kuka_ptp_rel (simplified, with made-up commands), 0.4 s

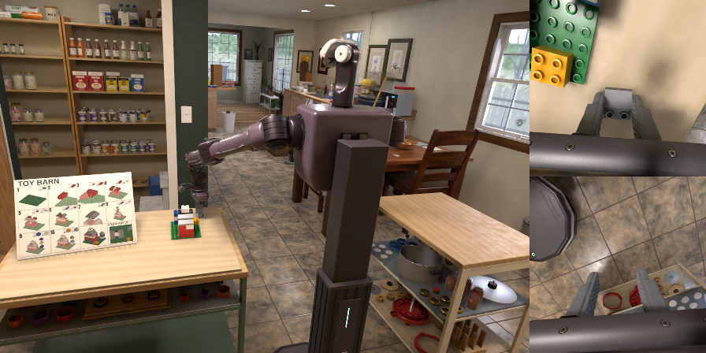R joints 80 39 -100 85 -73 -6 63, 509 -204 122, 0 0 -100, 96 -30 0, 44. L joints 57 42 -70 40 -69 -12 1, 544 437 31, 0 0 -100, 98 18 0, 30. Torso joints 888. Base. Camera -1032 598 789, 90 -28 -33, -28 -96 5

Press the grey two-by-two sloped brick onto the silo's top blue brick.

R: PTP_REL {A1 0.00, A2 0.05, A3 0.01, A4 0.09, A5 0.00, A6 -0.03, A7 0.04}
L: PTP_REL {A1 1.42, A2 3.62, A3 0.97, A4 6.22, A5 -3.73, A6 -0.93, A7 1.11}
L: GRIP(0.2)
